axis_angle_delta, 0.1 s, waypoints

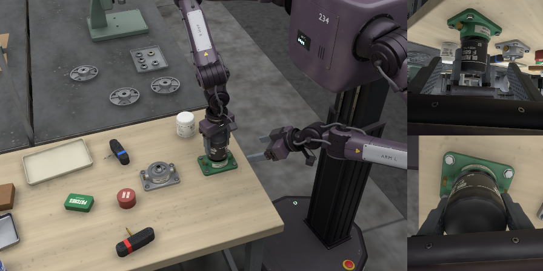R 371 -121 883, 0 0 -100, 99 16 0, 67. L 290 -2 932, 46 -67 -59, 82 57 0, 88. Base. Camera 859 814 1859, -32 -68 -66, -89 45 -3

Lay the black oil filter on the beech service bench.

right position: 0.1 0.0 0.4; rotation: -0.01 -0.03 1.00 14.2; gripper: 5.7
left position: 0.0 0.1 0.0
base: 0.0 0.0 0.1
